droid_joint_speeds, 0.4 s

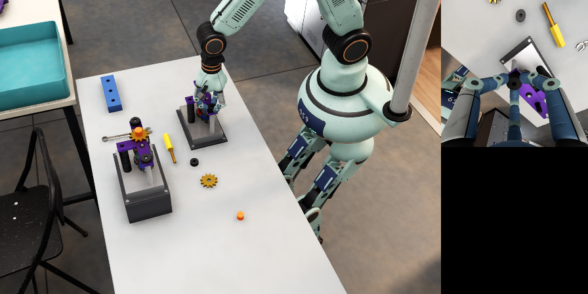R joints 13 16 116 3 40 64, 401 -93 157, 0 0 -100, 20 -98 0, 22, tips 0 -20 146, 16 9 146, -16 9 146. Torso joints 275. Base. Camera 899 843 1147, -33 -58 -75, -87 49 1

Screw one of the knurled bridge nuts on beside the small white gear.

[0.00, 0.00, 0.00, 0.00, 0.01, 2.00, 0.95, 0.000, 0.000, 0.000, 0.000, 0.000, 0.000, 0.000, 0.000, 0.000, 0.000, 0.000, 0.000, 0.000]
